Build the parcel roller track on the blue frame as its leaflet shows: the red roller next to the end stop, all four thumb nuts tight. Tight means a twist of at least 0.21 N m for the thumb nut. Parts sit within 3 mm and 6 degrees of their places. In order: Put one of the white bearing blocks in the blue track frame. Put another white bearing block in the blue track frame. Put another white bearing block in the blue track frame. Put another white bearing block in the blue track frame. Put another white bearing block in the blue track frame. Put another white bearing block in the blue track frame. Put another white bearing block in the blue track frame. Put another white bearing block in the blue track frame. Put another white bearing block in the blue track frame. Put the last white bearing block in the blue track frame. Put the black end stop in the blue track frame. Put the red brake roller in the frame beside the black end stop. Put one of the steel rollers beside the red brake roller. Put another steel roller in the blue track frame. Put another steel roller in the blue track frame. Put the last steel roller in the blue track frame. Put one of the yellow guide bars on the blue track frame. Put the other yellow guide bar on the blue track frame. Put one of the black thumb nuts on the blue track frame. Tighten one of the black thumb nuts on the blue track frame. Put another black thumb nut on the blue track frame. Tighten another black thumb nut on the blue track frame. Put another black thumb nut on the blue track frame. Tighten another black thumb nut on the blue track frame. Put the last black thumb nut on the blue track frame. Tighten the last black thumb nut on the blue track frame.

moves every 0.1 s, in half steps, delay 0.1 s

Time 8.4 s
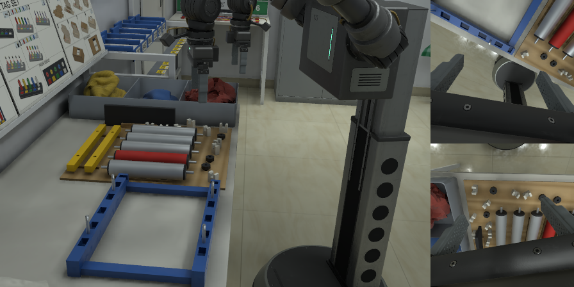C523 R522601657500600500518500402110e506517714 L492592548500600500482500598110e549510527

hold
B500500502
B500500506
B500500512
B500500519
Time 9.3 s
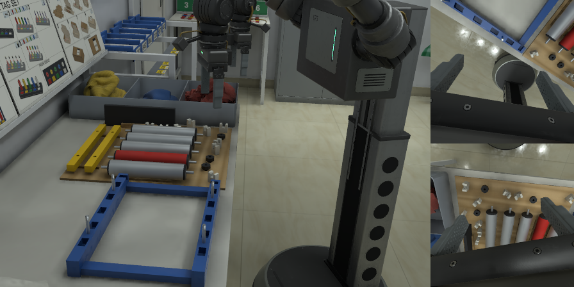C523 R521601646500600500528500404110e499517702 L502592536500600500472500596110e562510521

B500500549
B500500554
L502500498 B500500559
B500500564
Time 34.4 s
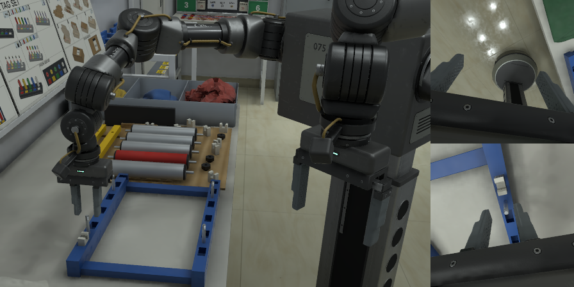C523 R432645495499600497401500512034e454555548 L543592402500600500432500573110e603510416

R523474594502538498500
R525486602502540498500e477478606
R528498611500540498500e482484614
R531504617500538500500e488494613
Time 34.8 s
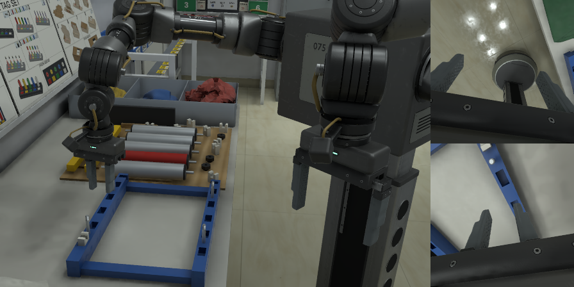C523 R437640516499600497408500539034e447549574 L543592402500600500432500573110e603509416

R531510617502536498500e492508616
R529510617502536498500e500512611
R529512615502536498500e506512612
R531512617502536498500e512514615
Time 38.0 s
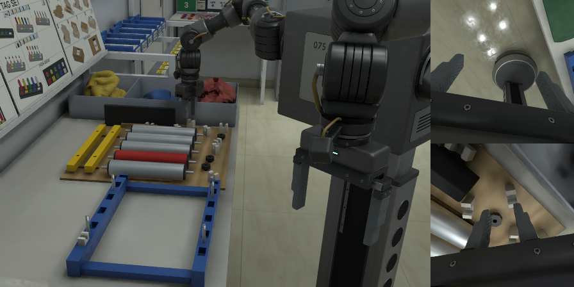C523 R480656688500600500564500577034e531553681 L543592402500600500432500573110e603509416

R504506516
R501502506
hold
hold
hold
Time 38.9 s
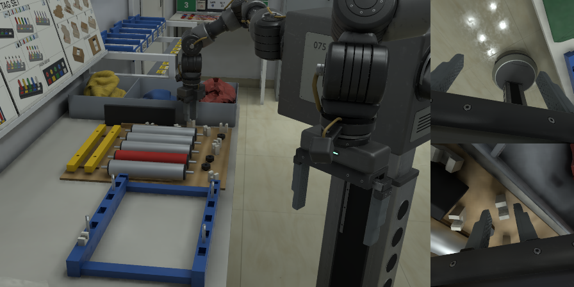C523 R481662691500600500564500577034e530555681 L543592402500600500432500573110e603509416

R502522498
hold
R500500500
hold
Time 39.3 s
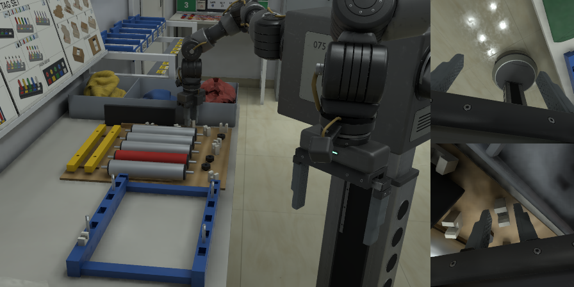C523 R481666691500600500564500577034e529559681 L543592402500600500432500573110e603509416

hold
R500500500500500500466
hold
hold
hold
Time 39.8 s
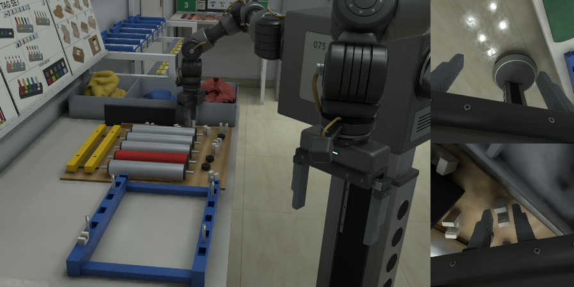C523 R481665691500600500564500577023e529559681 L543592402500600500432500573110e603509416

hold
hold
R498486498
R495462493
R484438476
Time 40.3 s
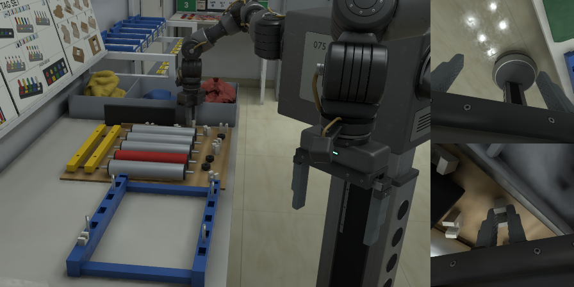C523 R481664691500600500564500577015e530557681 L543591402500600500432500573110e603509416

R469428454500502500500
R450434430500506500500e477474495
R437454416498514500500
R430472407498518500500
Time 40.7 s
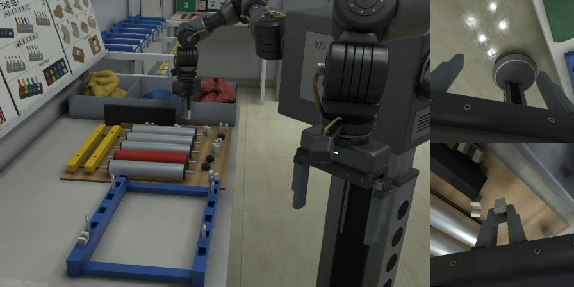C523 R476652683500600501565500576015e528551680 L543592402500600500432500573110e603509416

R430486403500520498500
R429492401500518500500
R429496401500516500500e411504474
R427500399498516500500
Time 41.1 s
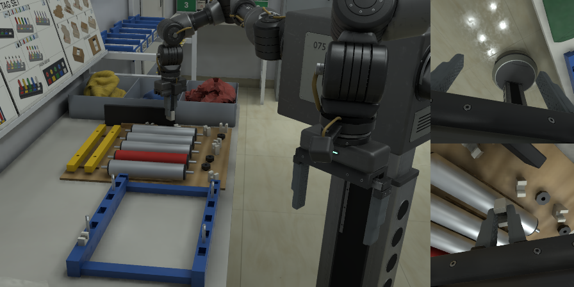C523 R462648664500600500574500567015e515552677 L543591402500600500432500573110e603509416

R429502399498516500500
R429502401500516500500
R433502400500514500500e411512454
R435502398500514500500
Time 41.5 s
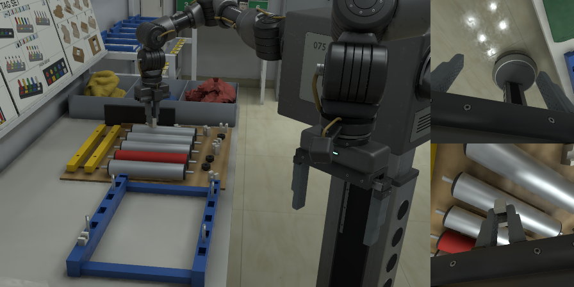C523 R448648645500600500581500558015e497554671 L543592402500600500432500573110e603509416

R441502395500516500500
R442500393500516500500
R448502392500516500500
R454502389500516500500
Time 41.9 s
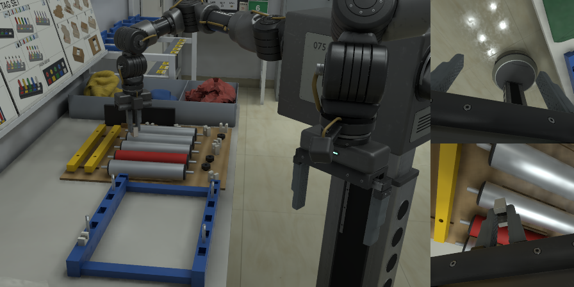C523 R436648624500600500587500549015e480559659 L543592402500600500432500573110e603509416

R459502385500518502500
R463500382500518502500
R469500383500516500500
R475502382500516500500e441512413
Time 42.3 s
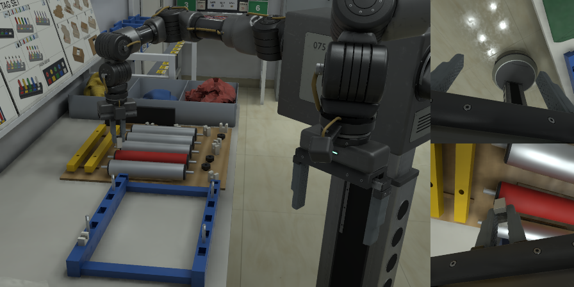C523 R427649602500600500592500538015e466565645 L543592402500600500432500573110e603509416

R481502380500518500500e442500405
R487500381500518502500e446486403
R495500378500518500500e451480398
R501500381500516500500e459474399
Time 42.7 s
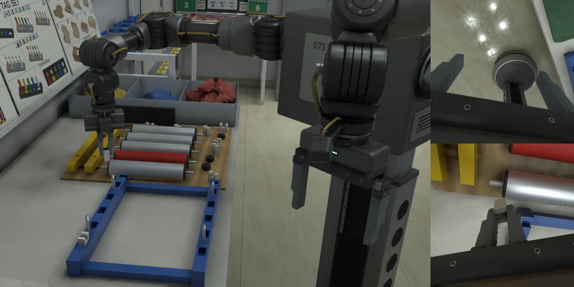C523 R423649575500600500597500526015e452565622 L543591402500600500432500573110e603509416

R507502380500516500500e465470396
R511502379500516500500e471466393
R513500381500518500500e478464390
R515498379498518500500e486476389
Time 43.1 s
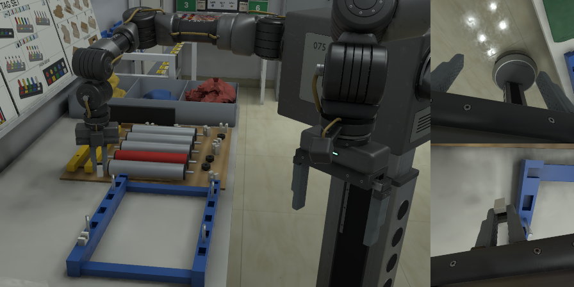C523 R424650554500600501599500516015e447560606 L543592402500600500432500573110e603510416

R519502378498518500500e492494390
R518504382500518500500e497506393
R517504380500520500500
R518506382500520500500
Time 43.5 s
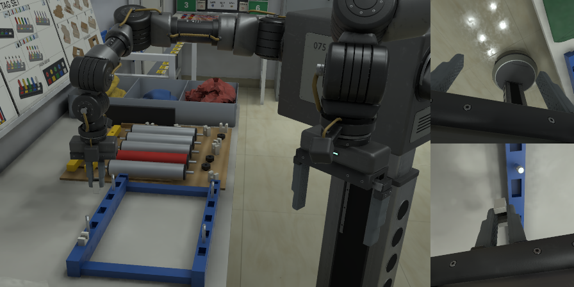C523 R428650528500600500600500502015e446558578 L543592402500600500432500573110e603509416

R516508389498516502500
R513512407498512502500
R509516434
R507514461500502500500
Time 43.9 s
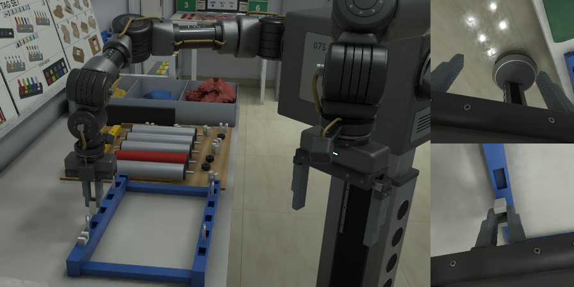C523 R430652509500600500600500492015e448561563 L543592402500600500432500573110e603509416

R502510484
hold
R500500500
hold
